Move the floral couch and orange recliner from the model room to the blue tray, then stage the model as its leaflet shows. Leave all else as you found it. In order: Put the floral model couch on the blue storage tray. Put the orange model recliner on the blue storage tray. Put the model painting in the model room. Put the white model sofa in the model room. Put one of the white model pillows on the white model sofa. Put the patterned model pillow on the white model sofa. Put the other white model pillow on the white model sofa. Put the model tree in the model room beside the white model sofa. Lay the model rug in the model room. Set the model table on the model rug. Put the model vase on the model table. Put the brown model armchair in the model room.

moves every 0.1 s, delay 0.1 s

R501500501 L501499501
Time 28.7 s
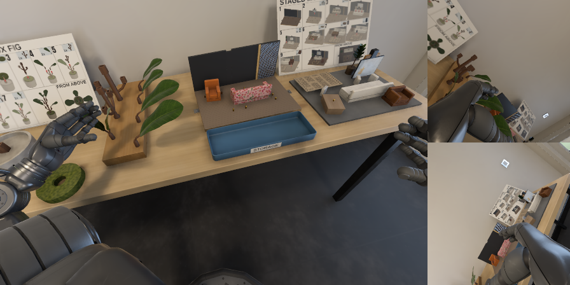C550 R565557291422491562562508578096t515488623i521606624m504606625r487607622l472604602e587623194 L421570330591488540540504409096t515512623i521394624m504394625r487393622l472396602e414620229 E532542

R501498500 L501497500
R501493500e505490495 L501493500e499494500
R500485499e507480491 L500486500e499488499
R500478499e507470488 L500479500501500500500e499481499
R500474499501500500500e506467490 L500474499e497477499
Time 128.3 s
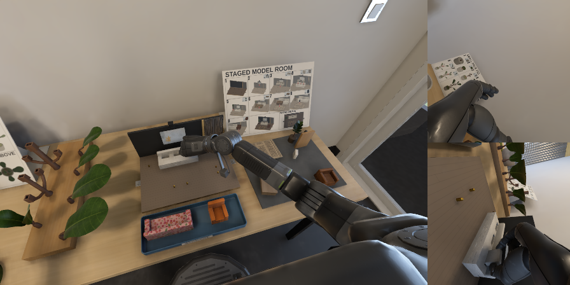C551 R474653365472576558405487472015t514526624i515567625m507545563r490543556l478542551e568617295 L367572262534487593594503466096t515512623i521394624m504394625r487393622l472396602e433623182 E486550

R501502506488500502500
R501503504491500501500
R501503502
R501502501498500500500
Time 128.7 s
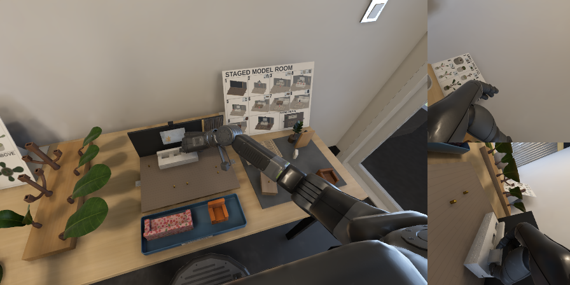C551 R474654366471583547405481474015t514526624i515567625m507545563r490543556l478542551e566615299 L367572262534487593594503466096t515512623i521394624m504394625r487393622l472396602e433623182 E486550

hold
hold
Rt501509498i501492498
Rt500503500i500497500
Rt500499500i500501500
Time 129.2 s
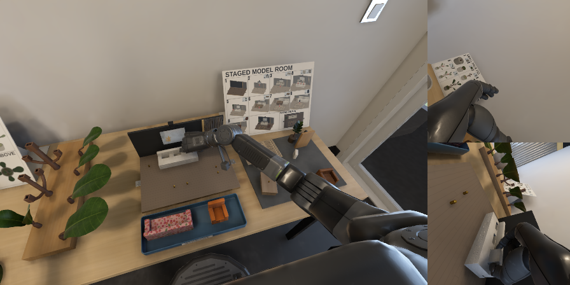C551 R474654366471584546405481475015t514526624i515567625m507545563r490543556l478542551e565615299 L367572262534487593594503466096t515512623i521394624m504394625r487393622l472396602e433623182 E486550

Rt500498500i500501500
Rt500498500i500501500
Rt500497500i500502500
Rt500495500i500503500
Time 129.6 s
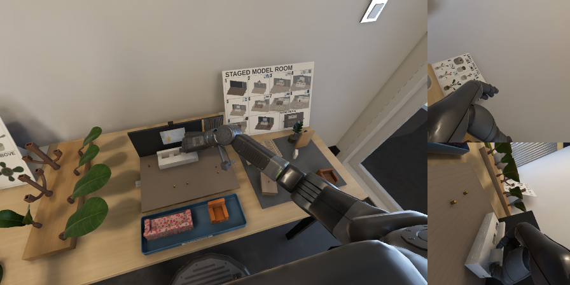C551 R474654366471584546405481475017t513525624i515569625m507545563r490543556l478542551e565615299 L367572262534487593594503466096t515512623i521394624m504394625r487393622l472396602e433623182 E486550

Rt501495500
Rt501495501
Rt501495501
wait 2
R502489502t501495500
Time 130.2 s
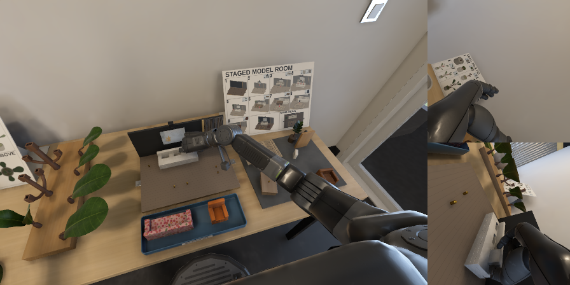C551 R474654366471584546405481475021t513522624i515572625m507545563r490543556l478542551e565615299 L367572262534487593594503466096t515512623i521394624m504394625r487393622l472396602e433623182 E486550

R506479501500499500500t502495500
R521478499500496499500t501498500m500499502r500499502l500499501
R540488494501492498500t500501500i500501500m500498506r500497503
R555498491501489497500t500502500m500498507r500496505l501498505
